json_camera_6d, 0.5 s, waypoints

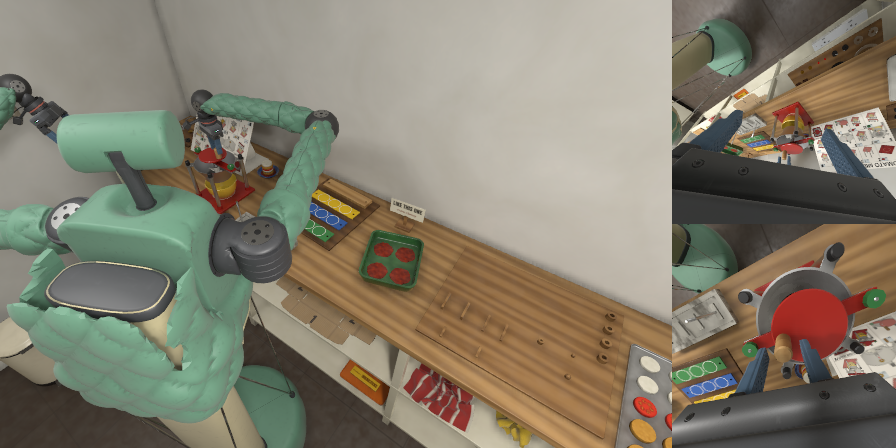R -506 -319 1505, 1 71 70, -67 -51 53, 44. L -966 -319 1307, 43 61 66, -12 -69 71, 110. Base. Camera 1098, -1 -71 -70
{"right": {"position": [-0.506, -0.319, 1.505], "rotation": [-0.738, 0.476, -0.477, -0.674, -0.513, 0.531], "gripper": 0.044}, "left": {"position": [-0.966, -0.319, 1.307], "rotation": [-0.894, 0.386, 0.228, -0.117, -0.692, 0.712], "gripper": 0.110}, "base": [0.000, 0.000, 0.000]}

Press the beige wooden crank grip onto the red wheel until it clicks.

{"right": {"position": [-0.552, -0.335, 1.431], "rotation": [-0.738, 0.476, -0.478, -0.674, -0.512, 0.532], "gripper": 0.044}, "left": {"position": [-0.966, -0.319, 1.306], "rotation": [-0.894, 0.386, 0.228, -0.117, -0.692, 0.712], "gripper": 0.110}, "base": [0.000, 0.000, 0.000]}
